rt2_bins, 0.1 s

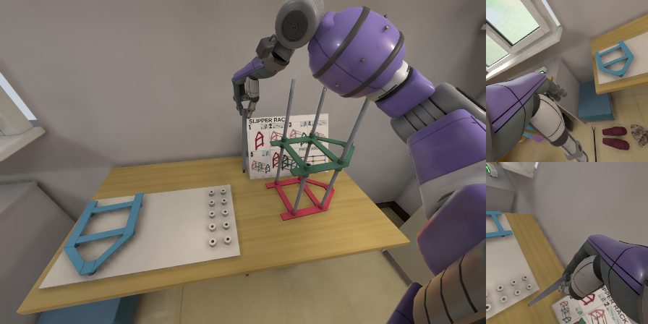R 506 -303 412, 4 1 -100, 98 17 4, 1, tips 15 36 124, 16 59 125, 7 45 62, -10 43 56. L 295 456 366, 0 0 -100, -100 0 0, 96, tips 15 12 123, 21 -106 124, 4 -106 125, -13 -107 122. Base. Head -34 38. Camera 139 -48 592, 65 -44 -62, -56 -83 0

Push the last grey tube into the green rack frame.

0 118 117 138 128 128 122 255 128 128 128 128 128 128 128 128 128 128 128 128 128 128 128 128 128 128 0 128 128 128 128 128 128 128 128 128 128 128 128 128 128 128 128 128
